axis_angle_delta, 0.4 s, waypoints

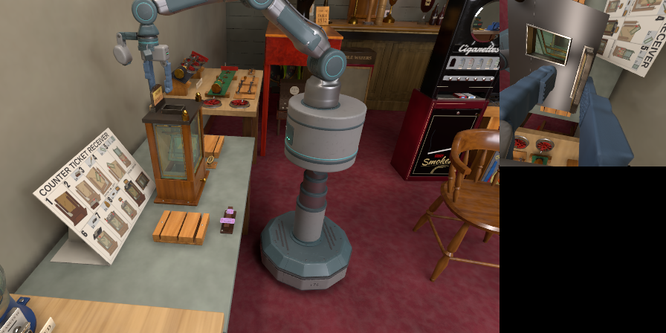R 701 200 416, 1 0 -100, 99 -14 1, 40. Base. Camera 432 1265 743, -6 -85 -52, -100 6 2

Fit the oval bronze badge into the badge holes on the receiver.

position: 0.1 0.0 1.1
base: 0.0 0.0 0.0
